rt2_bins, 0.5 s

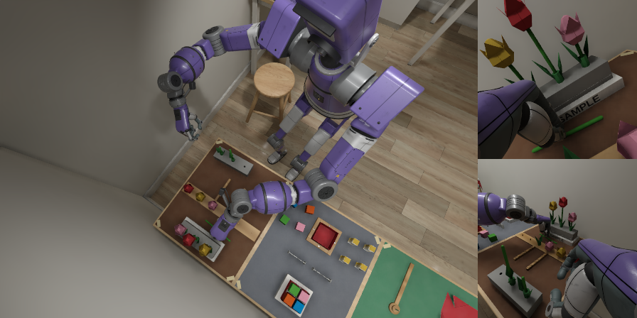R 477 -230 167, -28 41 -87, 83 56 0, 9, tips 18 30 107, 18 64 108, 7 43 74, -10 40 66. L 684 95 29, 19 -4 -98, -96 -22 -17, 0, tips 15 -40 124, 17 -51 126, 7 -44 68, -10 -41 60. Base. Camera 601 190 998, -19 -26 -95, -74 67 -4

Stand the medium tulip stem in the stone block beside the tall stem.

0 128 128 128 128 128 128 232 128 128 128 128 128 128 128 128 128 128 128 128 128 128 118 126 128 129 255 128 128 128 128 128 128 128 128 128 128 128 128 128 128 128
